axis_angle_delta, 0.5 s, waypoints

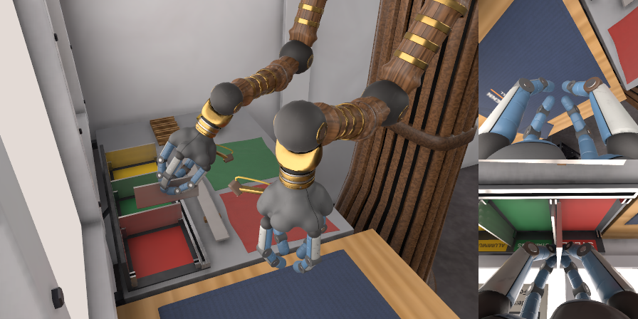R 752 -50 150, 61 -9 -79, 65 62 44, 6, tips 0 -13 178, 13 2 178, 1 13 178, -12 -1 177. L 645 365 209, 0 0 -100, 0 -100 0, 28, tips 0 24 179, 23 0 179, 0 -23 178, -23 0 178. Base. Camera 992 817 794, -39 -74 -54, -88 48 -2

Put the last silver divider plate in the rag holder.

right position: 4.0 11.5 0.0; rotation: 0.53 0.84 0.10 0.5; gripper: 0.0; thumb: 0.2 1.9 -1.2; index: -2.7 -1.3 -1.9; middle: -0.6 -2.6 -1.8; ring: 2.2 1.2 -1.5
left position: 0.0 0.0 0.0; rotation: 0.90 0.44 -0.03 0.2; thumb: 0.0 0.0 0.0; index: 0.0 0.0 0.0; middle: 0.0 0.0 0.0; ring: 0.0 0.0 0.0
base: 0.0 0.0 0.0
